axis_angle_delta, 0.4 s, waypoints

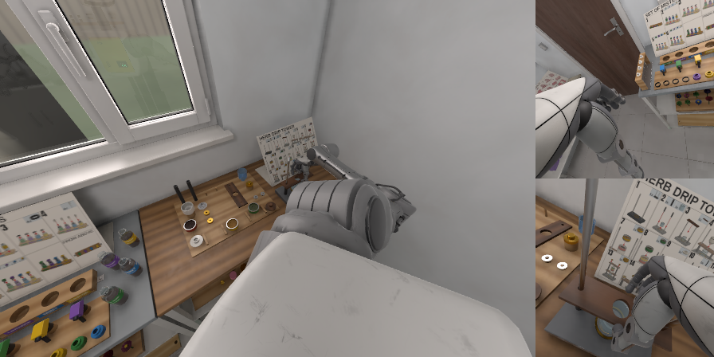R 219 -776 109, 7 20 -98, 84 -54 -5, 38, tips 13 14 128, 16 88 129, 7 47 80, -11 44 71. L 451 510 372, 0 0 -100, -100 0 0, 104, tips 9 10 133, 25 -112 135, 6 -113 135, -11 -113 131. Base. Head -66 44. Camera 85 -76 774, 29 -66 -70, -91 -40 0

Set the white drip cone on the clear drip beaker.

right position: 0.0 0.0 3.2; gripper: 3.8; thumb: -0.1 -0.1 0.1; index: 0.0 0.0 0.0; middle: 0.0 0.0 0.0; ring: 0.0 0.0 0.0
left position: 0.0 0.0 0.0; rotation: -0.99 0.13 -0.02 0.1
base: 0.0 0.0 0.0
